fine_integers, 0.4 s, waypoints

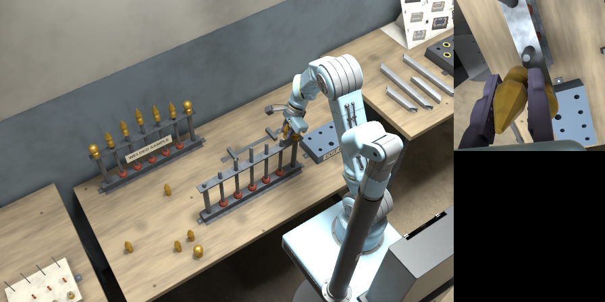R 472 1 288, 5 34 -94, 99 -13 0, 26. Base. Camera -380 672 1562, 55 -28 -79, -52 -85 -6
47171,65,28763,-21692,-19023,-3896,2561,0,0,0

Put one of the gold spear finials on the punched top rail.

47608,604,28419,-21697,-19013,-3858,0,-2,-9,0
